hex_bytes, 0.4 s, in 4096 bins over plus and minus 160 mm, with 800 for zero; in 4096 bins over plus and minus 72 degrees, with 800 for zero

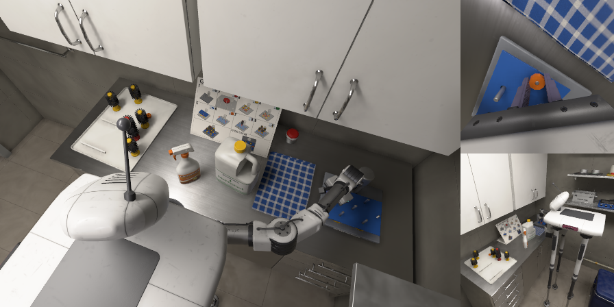R 466 1063 437, 0 100 0, -42 0 91, 29. Base. Camera 1124, 2 85 53, 100 -3 0

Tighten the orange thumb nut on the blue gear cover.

7FC80980280C7FFCD4D14800800800
